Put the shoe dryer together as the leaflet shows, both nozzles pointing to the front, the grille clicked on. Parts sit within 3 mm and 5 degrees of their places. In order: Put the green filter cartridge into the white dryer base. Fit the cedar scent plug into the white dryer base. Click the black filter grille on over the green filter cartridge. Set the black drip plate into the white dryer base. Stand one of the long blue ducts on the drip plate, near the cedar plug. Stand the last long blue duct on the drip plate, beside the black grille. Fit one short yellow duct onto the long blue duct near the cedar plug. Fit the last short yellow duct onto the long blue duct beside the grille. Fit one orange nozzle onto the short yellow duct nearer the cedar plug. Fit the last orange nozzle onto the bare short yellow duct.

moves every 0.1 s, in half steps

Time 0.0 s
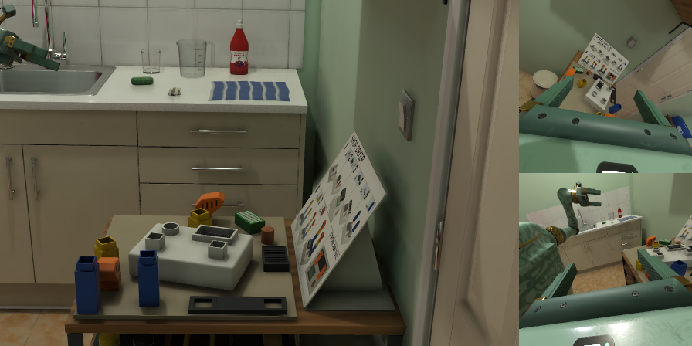C520 R371616545507507600600499493110e326671481 L383586671595530489503458409110e312626719

hold
R503506493497504501500 L501506496502504501500
R510514480491508501500 L507518492504510501500
R517528459485514501500 L514534486507518505500
R525540443480520503500 L518546481511526506500
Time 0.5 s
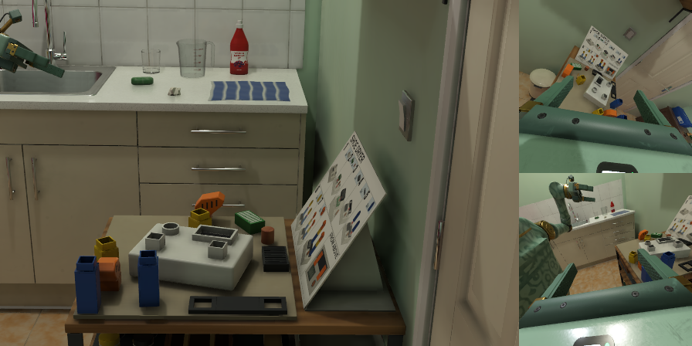C520 R374620539515514598599499485110e323670476 L385592668593532481494462408110e312630719

R530546432477524504500 L519554477513532505500
R533550429476524506500 L519558477513534505500
R534550427476524508500e462478460 L519558477513534505500
R532550426476526508500e465476463 L520558475513532505500
R532550426476526508500e466474464 L519558477512532502500
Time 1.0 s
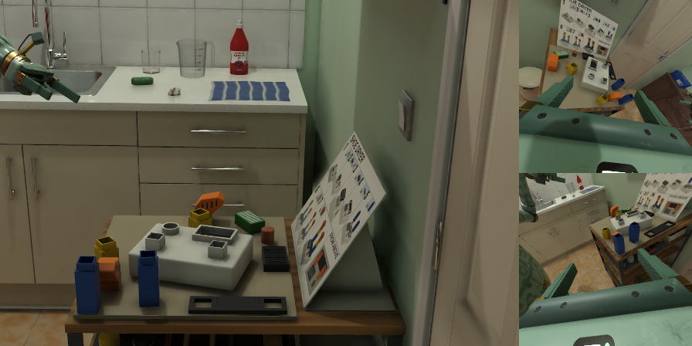C520 R383634519535537586593500463110e312664464 L391607662582540458467473410110e312641716

R532550426475526510500e470472467 L519558477512532502500
R529548428477524511500e474472471 L518558479515534501500
R525544433479522511500e479476477 L518556479515532501500
R522536446483518511500 L518556479513532500500
R517524461489514507500 L516556480513532499500
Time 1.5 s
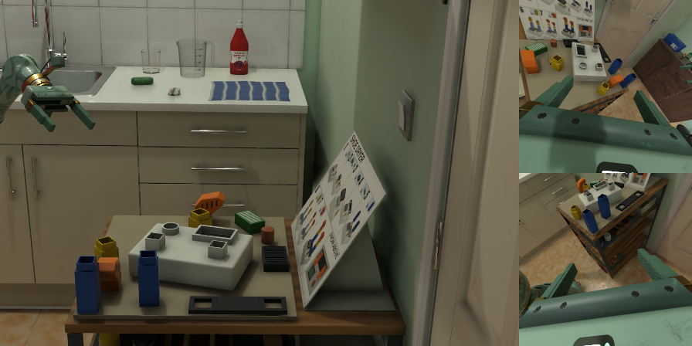C520 R390646502546555570584500445110e306657458 L396623656565547440440483422110e311645714

R508514478492510504500 L516556480514534497500
R501504492 L516554480514534497500
L518554481512534496500
L518554481512532496500
L516552480512530496500
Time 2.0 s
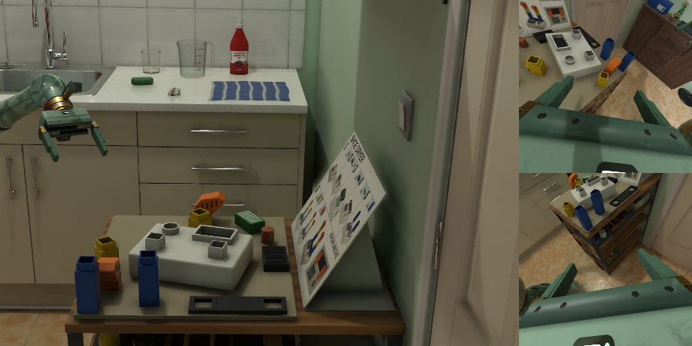C520 R391647500547557567582500443110e305656457 L401638651546553429418494443110e315641715

L515550482512530496500
L511540487510526495500
L508530490506518496500
L505516493503510497500
L501506496
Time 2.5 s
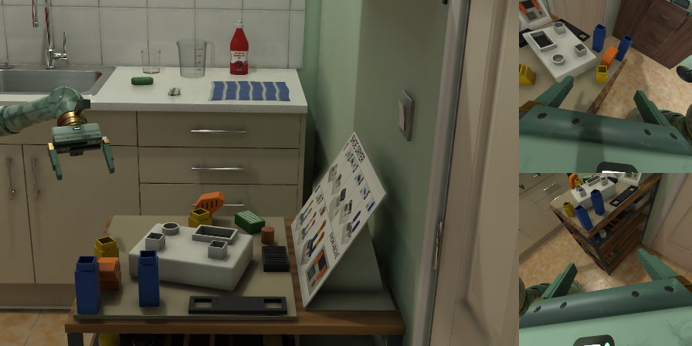C520 R391647500547557567582500443110e305656457 L404647648535557425409501458110e321640714

hold
hold
hold
B501501500
B503505500
B506510499
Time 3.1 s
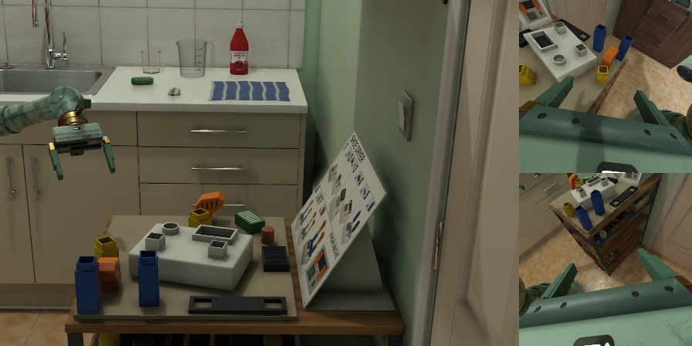C520 R391647501547557567582500443110e306656457 L405647649535557426409501458110e321640715

B509516499
B513520498
B516525498
B518529498
B520533498
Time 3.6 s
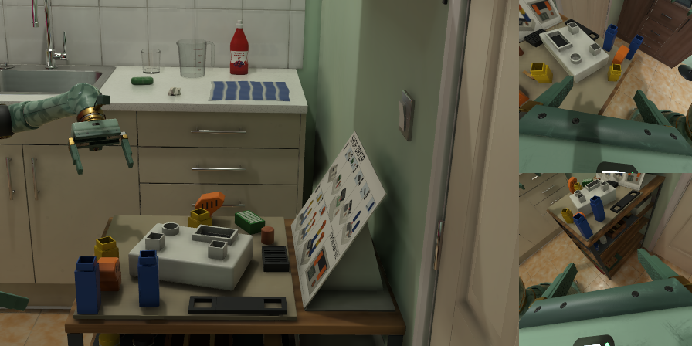C520 R400647513548557567582500442110e313656468 L414647660535557425409501458110e331640725

B522536497
B524539497
B526541497
B527543496
B528545496
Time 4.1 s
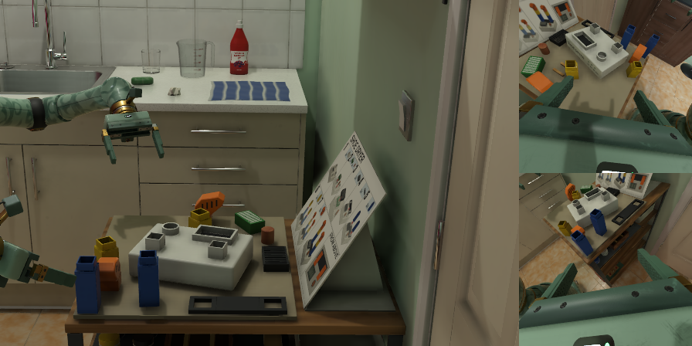C520 R415647532549557566581500441110e327656488 L431647679534557425409501459110e348640745

B528546497
B528546497
B528545496
L498498499 B528544496
B528544497
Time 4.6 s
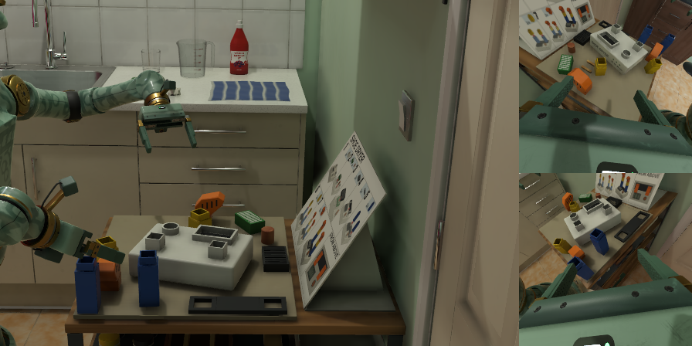C520 R432647553549557566580500440110e343656511 L450647700533557424408501461110e367640767

B526542497
B524538497
B522536497
B520533498
B518529498
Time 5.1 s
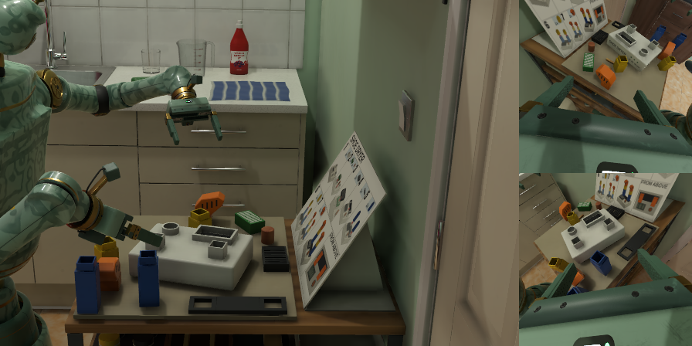C520 R446647570550557565579500439110e357656529 L465647717532557424408500462110e384640786

B515524498
B512519498
B509515499
B506510499
hold
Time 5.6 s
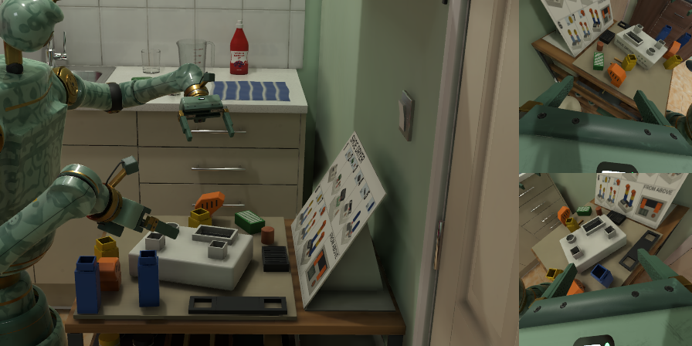C520 R452647578550557565579500439110e364656538 L472647725531557424407500462110e392640794

hold
hold
hold
hold
hold
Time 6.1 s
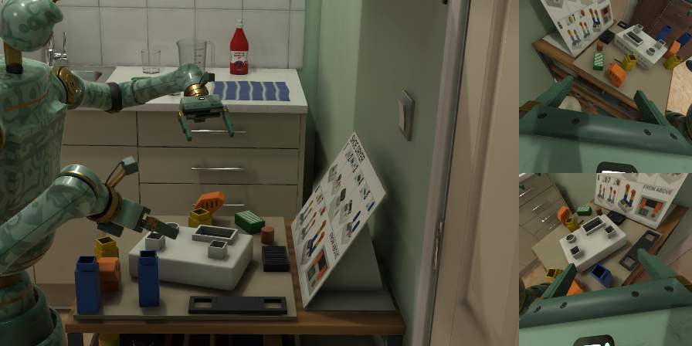C520 R452647577550557565579500439110e364656538 L472647724532557424407501462110e392640794

hold
L509502482506498502460
L521506461509498503500
L533510440515496506500
L542514428518494509500
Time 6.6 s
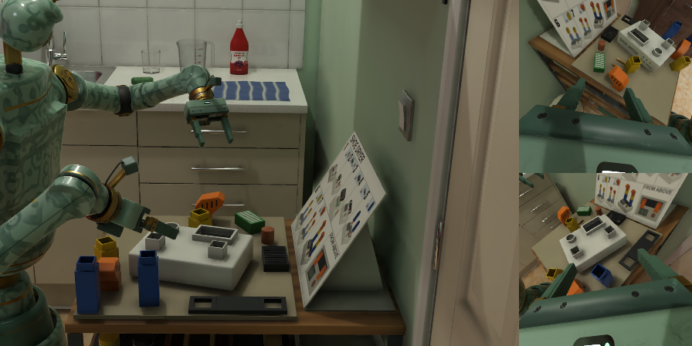C520 R451647577550557565579500439110e364656538 L477649714531564430408501460070e401641790

L546512423522494510500
L546514421522494510500
L547516419522494508500
L546520421522494508500
L546524421522494510500
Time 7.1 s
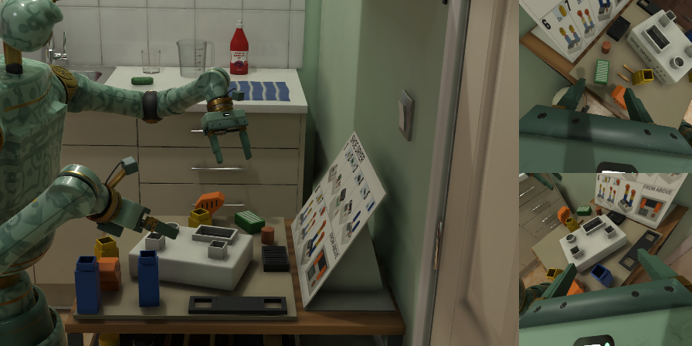C520 R451647577550557565579500439110e364656538 L490654693528580446411501455070e426640771

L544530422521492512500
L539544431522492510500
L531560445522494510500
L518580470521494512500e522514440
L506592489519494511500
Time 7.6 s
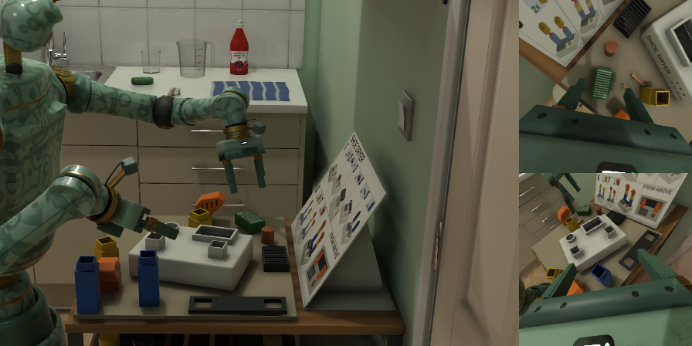C520 R451647577550557565579500439110e364656538 L498670679521591465413500450070e439638750

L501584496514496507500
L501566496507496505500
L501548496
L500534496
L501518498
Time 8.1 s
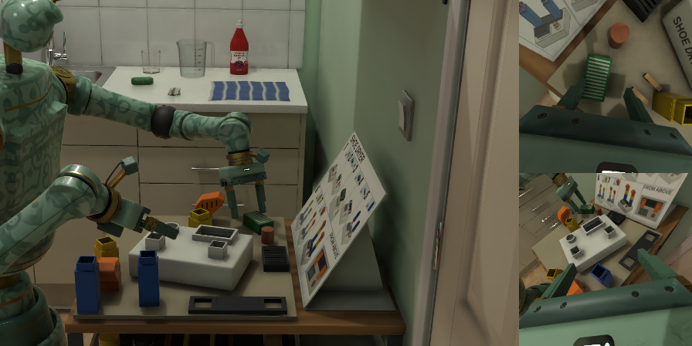C520 R451647577550557565579500439110e364656538 L499684678519594470415500448070e438644745

L500506500
hold
hold
L509498499
L522492499
L528490500500498500500
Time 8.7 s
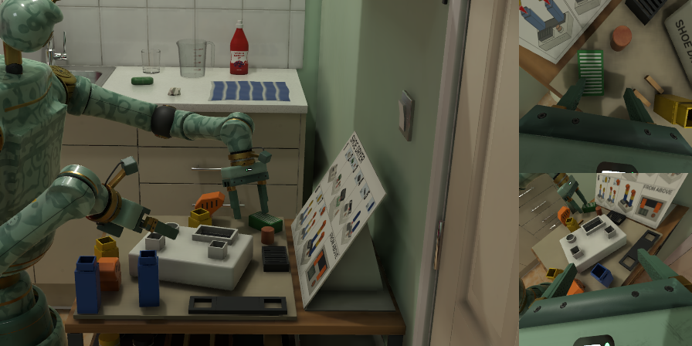C520 R451647577550557565579500439110e364656538 L502684678519594470415500448070e439643743

L525494501500496500500
L515506499
L508516496
L503516499
L499516497
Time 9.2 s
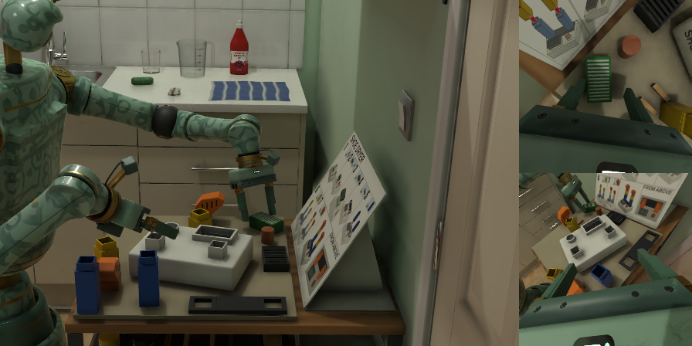C520 R451647577550557565579500439110e364656538 L506685677519594471416500446070e440643740

hold
hold
L499498502500500500460
L499500502500500500460
L500500500500500500460
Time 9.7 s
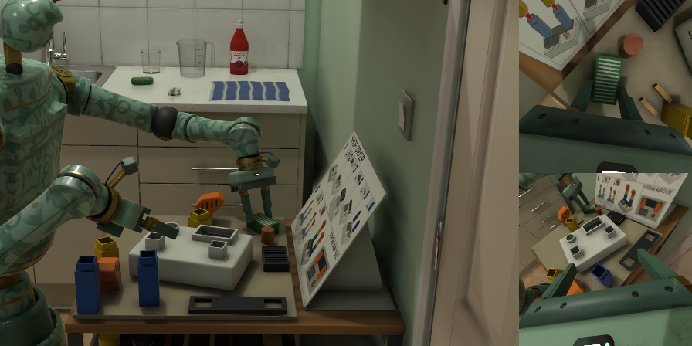C520 R451647577550557565579500439110e364656538 L506687677519594470416500446044e440643740

L498500499500500500490
L498498499500500500490
L498490499500500500490
L500480500
L499470502
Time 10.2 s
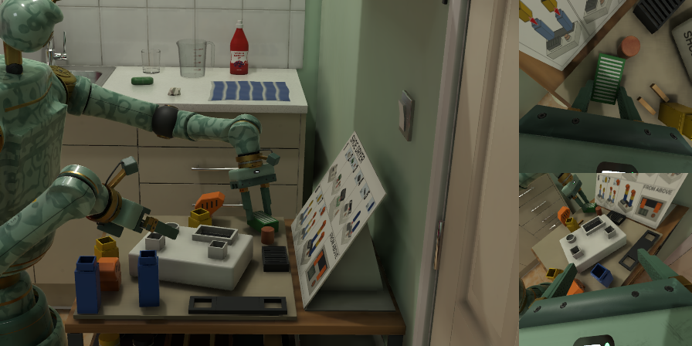C520 R451647577550557565579500439110e364656538 L506684677519594471416500446043e440642740

L499466502
L499476502
hold
L498498499
hold
L500498500
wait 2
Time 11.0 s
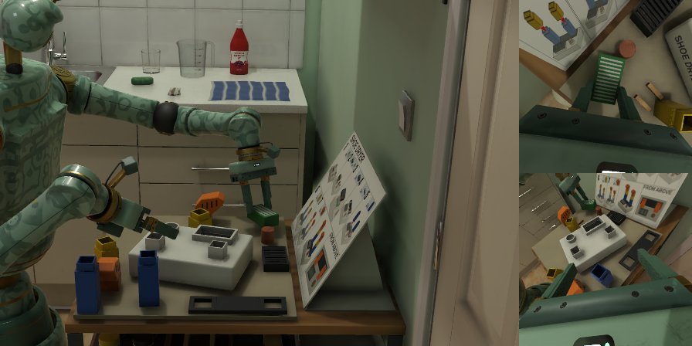C520 R451647577550557565579500439110e364656538 L506680677519594471416500446043e441640740

hold
hold
hold
L497498501
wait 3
L498480499500494500500
L496458499499488502500
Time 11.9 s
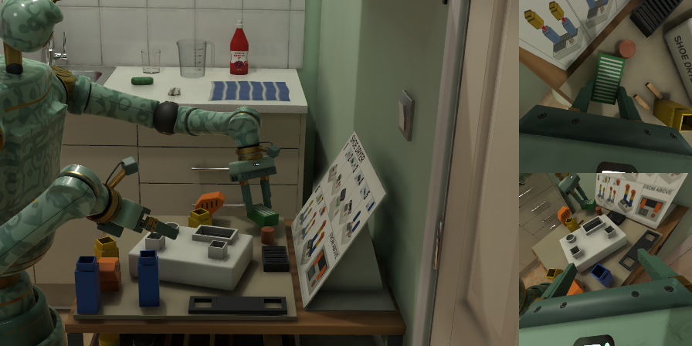C520 R452647577550557565579500439110e364656538 L505679677519594471417500445043e441639740

L494436493499482504500
L489426485499476504500
L473436458500472504500
L457456433500470506500e513474466
L451472420498470506500e512474462
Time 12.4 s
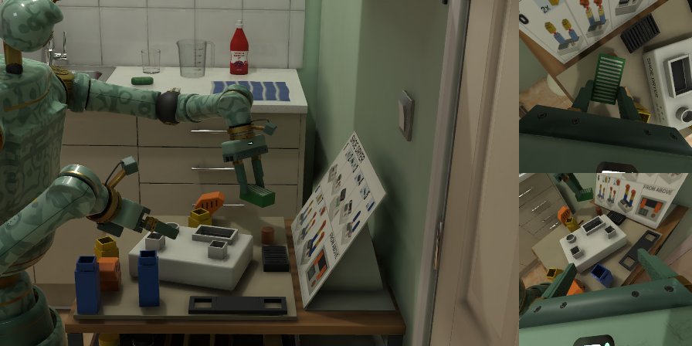C520 R451647577550557565579500439110e364656538 L500663669522594475431497427043e444631737

L448480417496470505500e512470457
L448486417496470505500e510472450
L448486417496470505500e508476443
L446490416496470505500e506476438
L448494417496470505500e502472437
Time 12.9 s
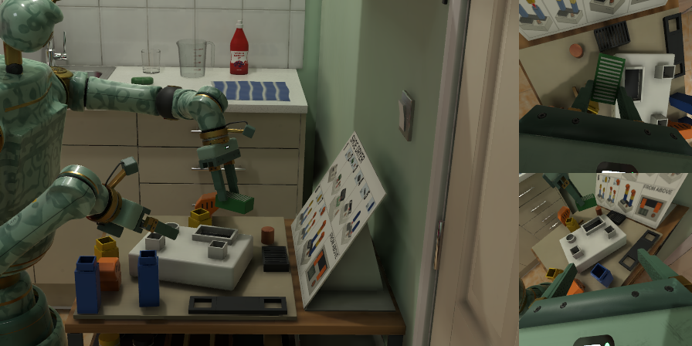C520 R452647577550557565579500439110e364656538 L485660646524595479455492411043e446624723

L453500425497472503500
L458508435497476503500
L470516455497482503500e496496460
L484520475497488501500e497496480
L493510491498494499500
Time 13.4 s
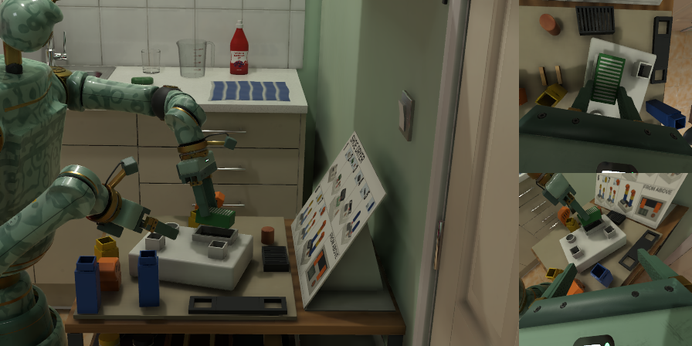C520 R451647577550557565579500439110e364656538 L476663631526595482474489404043e445621710

L496504499500498500500
hold
hold
L499506502
L499512502501500503500
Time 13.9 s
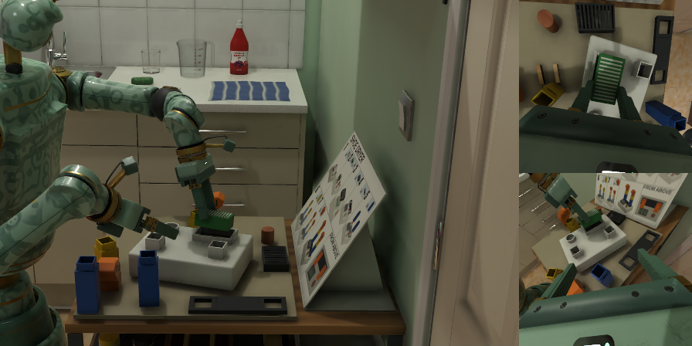C520 R451647577550557565579500439110e364656538 L476664631526595482475489404043e445622710

L502514501
L500512500
L501506503
L505502504
L505500504501500498500
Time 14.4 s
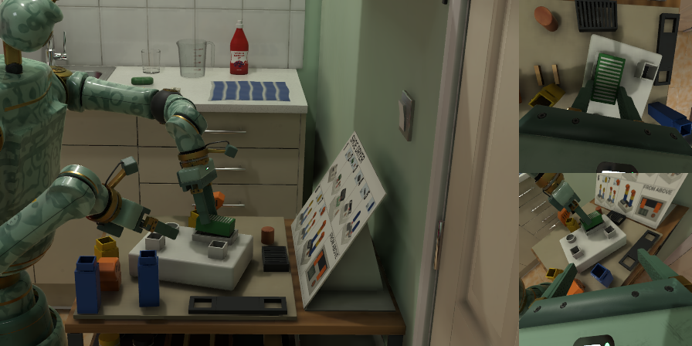C520 R451647577550557565579500439110e364656538 L477667631525595483475489404043e445623710

L503502503501500496500
L501504503507500494500
L500508500511500489500
L499512497511500487500e499484485
L497514497511500489500e499482487
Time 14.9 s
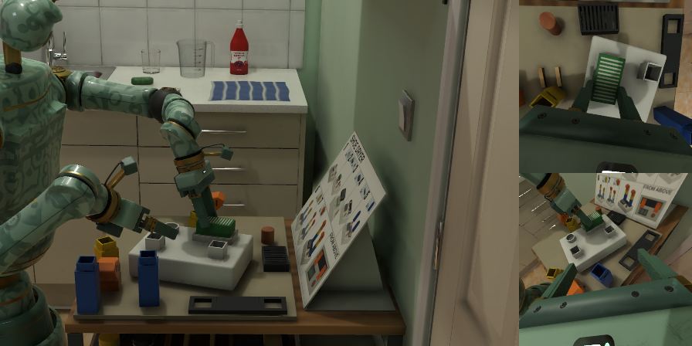C520 R451647577550557565579500439110e364656538 L477669631531594489475497403043e445621707

hold
hold
hold
L498504499
L498508499501500498500
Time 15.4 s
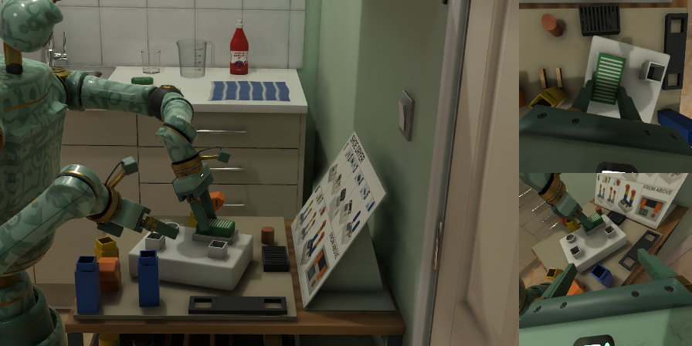C520 R451647577550557565579500439110e364656538 L476670631533594491475500403043e445620706

L498508499
L498504499
L498502499
L499502502500500500517e499494502
Le499492502
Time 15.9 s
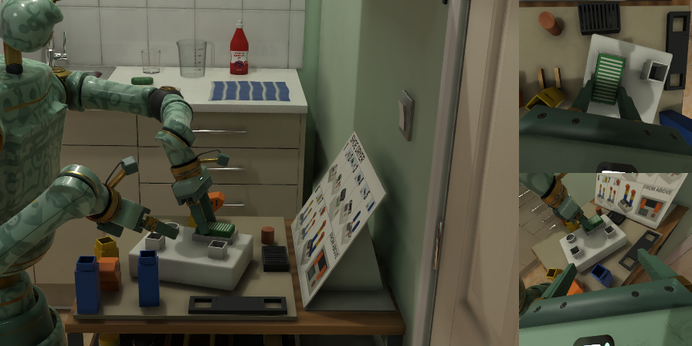C520 R451647577550557565579500439110e364656538 L476672630534594491474500403044e444620706

hold
L498500499
L498496499
L496478500
L494462504498502499500
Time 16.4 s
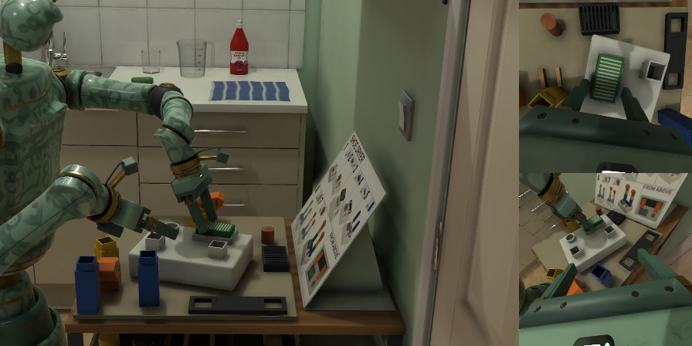C520 R452647577550557565579500439110e364656538 L476669630534594491474500403060e444619706

L503456516498510495500
L517460528496518488497
L532478540496526483500
L543496544494530483500
L549508546491530484500
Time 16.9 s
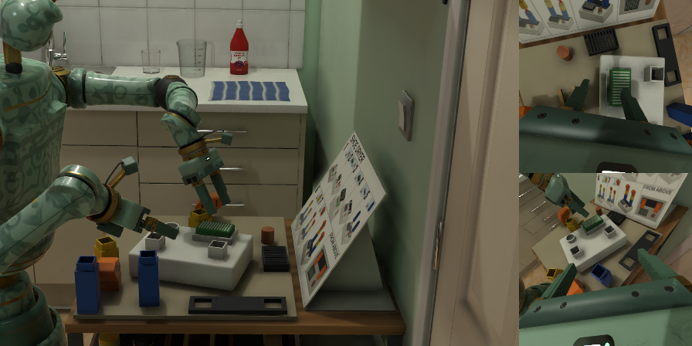C520 R451647577550557565579500439110e364656538 L483663639542588479455500411057e446617720

L547512545491530484500
L547514545489530483500
L546514543489530485500
L546516543487530484500
L544518542487528484500
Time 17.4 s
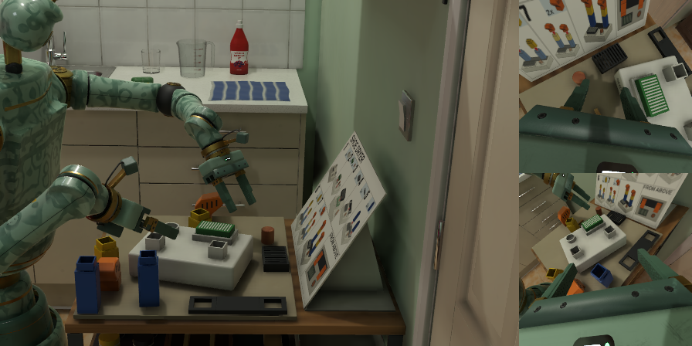C520 R451647577550557565579500439110e364656538 L496667651546578457431500427057e444626739

L543520539486528486500
L544522538485530488500
L543528533485530488500
L540534525485528488500
L531538509488522491500
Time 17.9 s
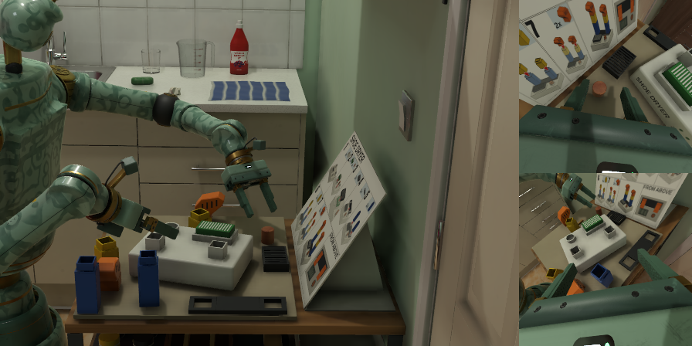C520 R451647577550557565579500439110e364656538 L508675659539566436415500448057e439636749

L519542494491514495500
L509540486
L507532488
L503518493
hold
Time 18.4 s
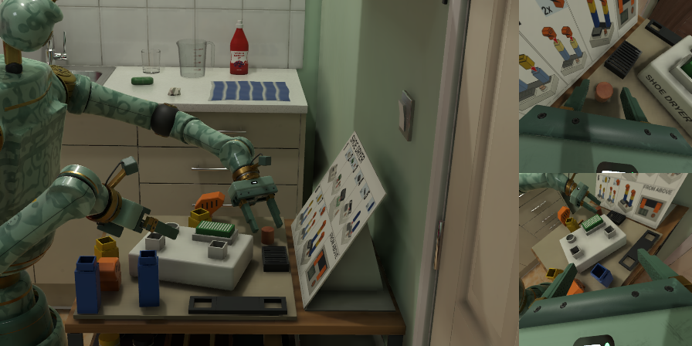C520 R452647577550557565579500439110e364656538 L511683657537564433412500452057e439642744

hold
hold
L501502498
L502508494
L502510494
L501508496
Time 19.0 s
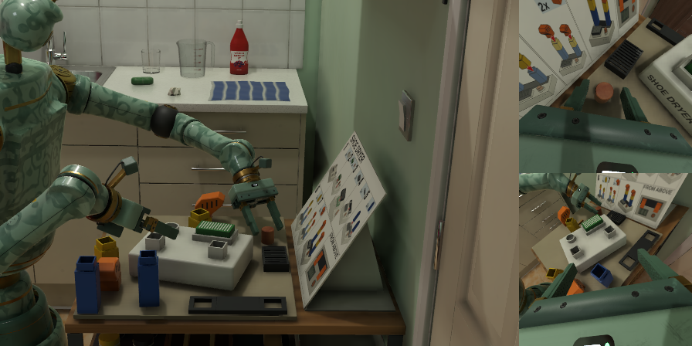C520 R451647577550557565579500439110e364656538 L511685656537564433412500452057e439643743

hold
hold
L500500500500500500460
L500500500500500500460
L499498502500500500460
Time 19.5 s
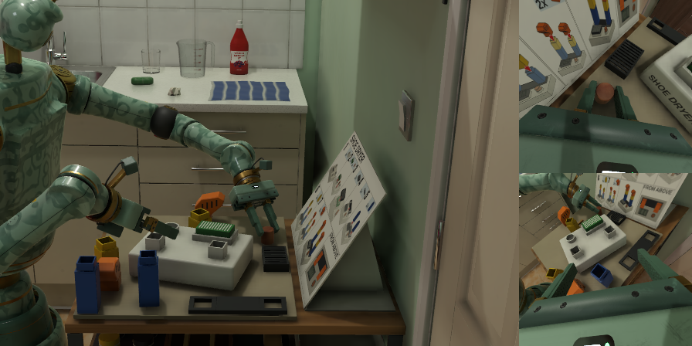C520 R451647577550557565579500439110e364656538 L511685656537564433412500452031e439643742

L499498502500500500490
L498496499500500500490
L498490499500500500490
L499482502
L499470502
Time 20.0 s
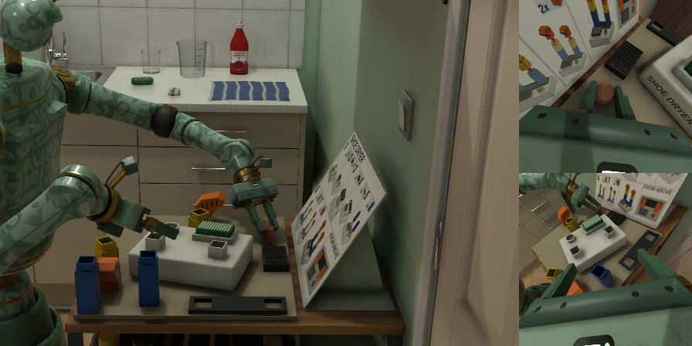C520 R451647577550557565579500439110e364656538 L511683656537564433412500452031e439642743

L498464499
L498476499
hold
hold
hold
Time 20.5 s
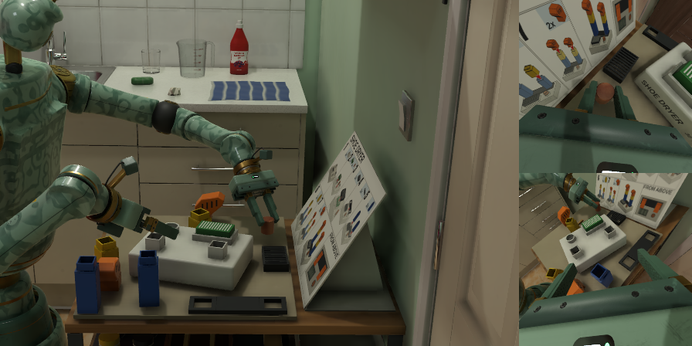C520 R452647577550557565579500439110e364656538 L511679656537564433412500452031e440640744

L496478499502504501500
L493456497502508501500
L484436496504512501500
L471428491506518502500
L442440478507520505500
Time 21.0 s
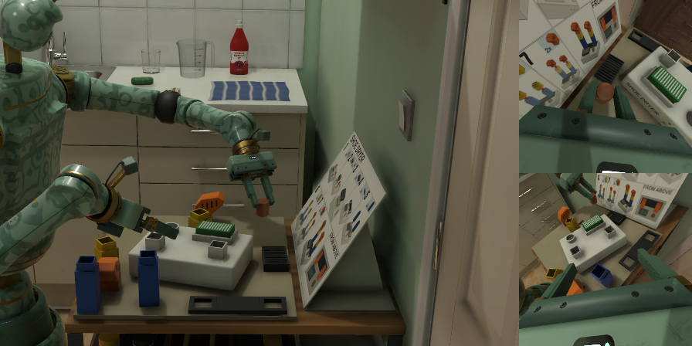C520 R452647577550557565579500439110e364656538 L506665654529567431408501462031e442633745

L416462467507520505500
L404476460506520502500
L401482461506520502500
L400486460507522503500
L398490460507522503500
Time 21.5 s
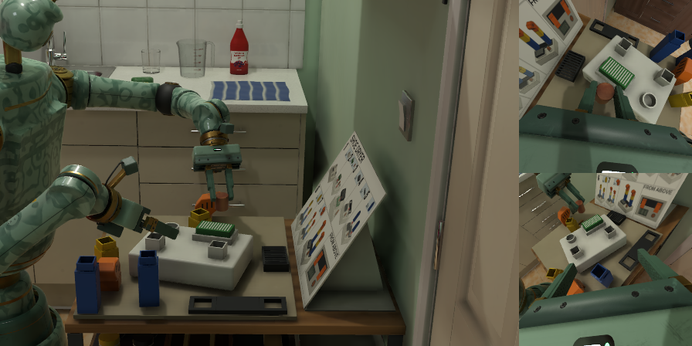C520 R451647577550557565579500439110e364656538 L480659644515572432402501480031e442628747

L398494460506520502500
L400496460506520502500
L407502463506520502500
L418510469506518500500
L444516479504512500500
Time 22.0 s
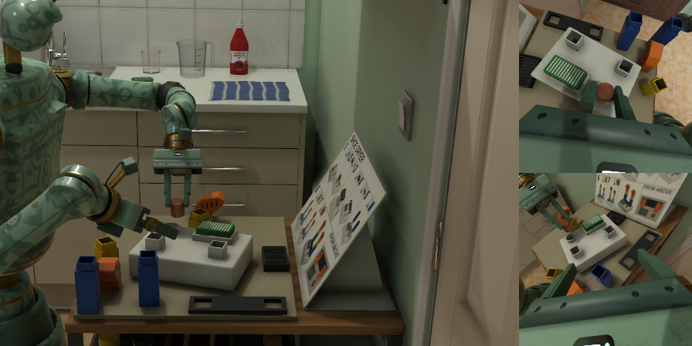C520 R451647577550557565579500439110e364656538 L456661635503576435400501497031e444626742

L466520487504508501500
L485514494
L496504499500502500500
hold
hold
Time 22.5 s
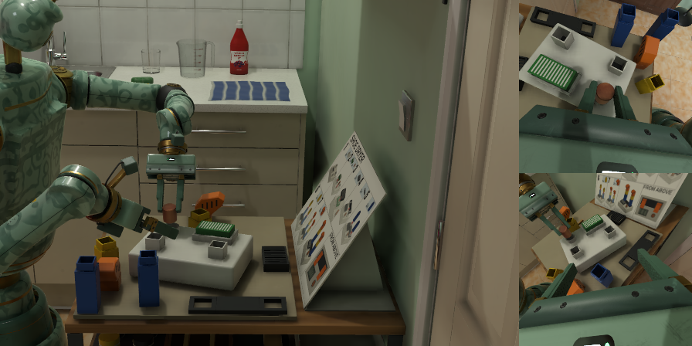C520 R451647577550557565579500439110e364656538 L453663634501577436400500499031e444627740

L499506502
L499512502
L498514499
L498512499
L499506497
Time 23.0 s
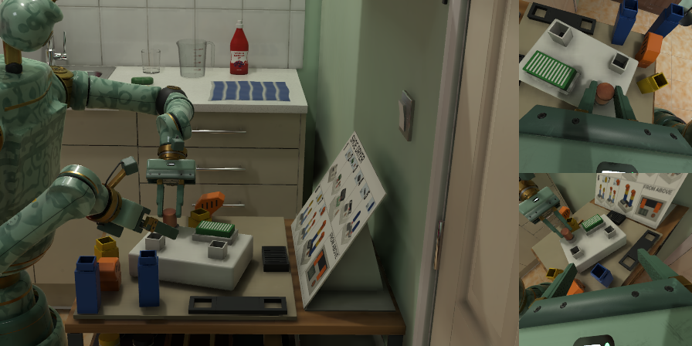C520 R451647577550557565579500439110e364656538 L453666634501577436400500499031e444629740

L500502496
L500500496498500499500
L499500497496500500500
L498502499487500501500
L499504502480500501500
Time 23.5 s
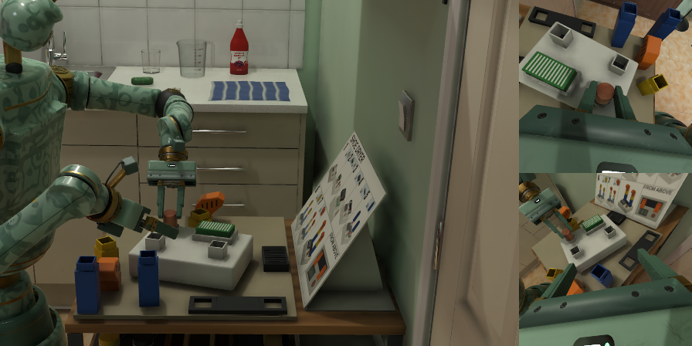C520 R452647577550557565579500439110e364656538 L454667633501572431400500499031e443631741

L498506506479500499500
L498508506481500499500
L499508504489500500500
hold
hold
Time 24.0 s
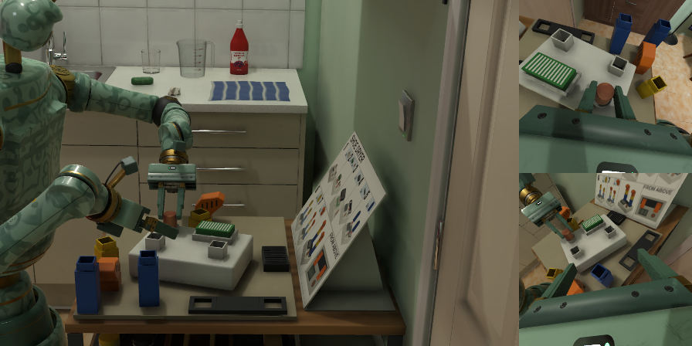C520 R451647577550557565579500439110e364656538 L454667634501564423400500499031e440638747

L497512501
L498516499
L498520499
L499522497502500501500
L497524497
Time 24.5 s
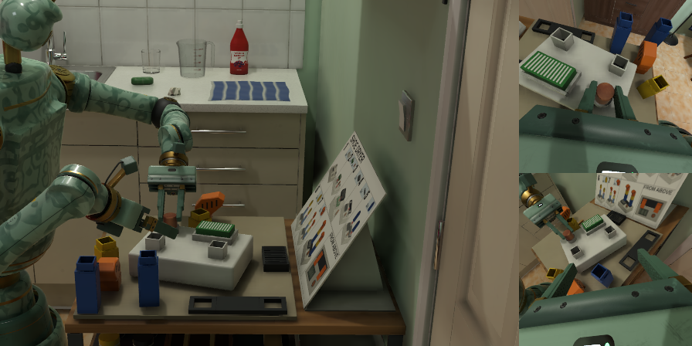C520 R451647577550557565579500439110e364656538 L454669634501563422400501499031e439639747

L498526495
L498526495
L498526493
hold
hold
hold
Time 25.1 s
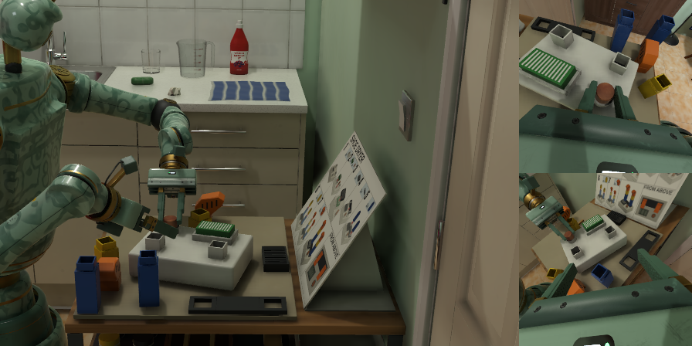C520 R451647577550557565579499439110e364656538 L454670634502563422400501499031e439640747

L497510497502500501500
L496502499500500500500
L496498499
L496498499500500500517
hold
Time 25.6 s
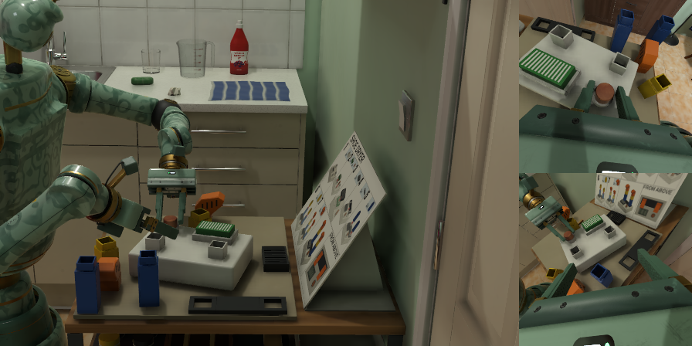C520 R451647577550557565579500439110e364656538 L453670634502563422400501499048e439640747

hold
hold
R501498503 L499496502
R508488512497506503500 L498482510
R521478523494512504500 L500466523
